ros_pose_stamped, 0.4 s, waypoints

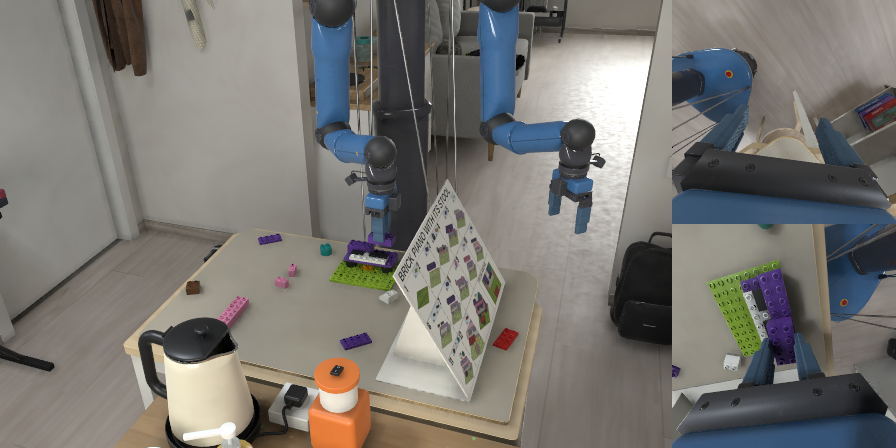R 335 -154 105, 0 -1 -100, -84 54 0, 30. L 406 301 125, 1 0 -100, 98 20 1, 94. Base. Camera 1739 -419 938, -87 9 -49, 14 99 -6
right_pose: {position: {x: 0.3349, y: -0.1541, z: 0.1047}, orientation: {x: 0.480, y: -0.877, z: 0.003, w: 0.001}}
right_gripper: {position: 0.0304}
left_pose: {position: {x: 0.4061, y: 0.3008, z: 0.1252}, orientation: {x: 0.631, y: 0.776, z: 0.003, w: 0.001}}
left_gripper: {position: 0.0940}
base: {forward: 0.0000, left: 0.0000, turn_left: 0.000}

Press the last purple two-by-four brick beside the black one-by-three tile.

right_pose: {position: {x: 0.3336, y: -0.1463, z: 0.0965}, orientation: {x: 0.511, y: -0.860, z: 0.002, w: 0.001}}
right_gripper: {position: 0.0005}
left_pose: {position: {x: 0.4056, y: 0.3007, z: 0.1254}, orientation: {x: 0.632, y: 0.775, z: 0.004, w: 0.000}}
base: {forward: 0.0002, left: -0.0001, turn_left: 0.000}
